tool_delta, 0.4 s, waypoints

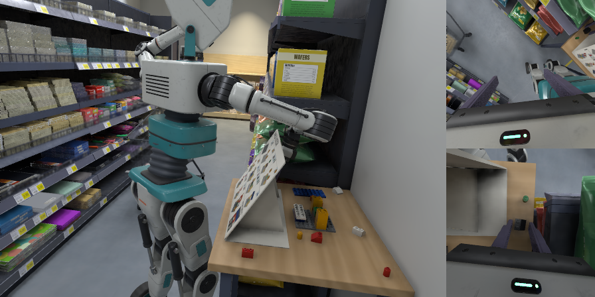R 247 493 1206, -27 96 6, 24 0 97, 45. L -154 111 1494, 0 100 0, 65 0 -76, 128. Base. Camera 520, 2 29 96, 100 -5 0

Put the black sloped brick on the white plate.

R498500507500500499460 L500500500 B500500500
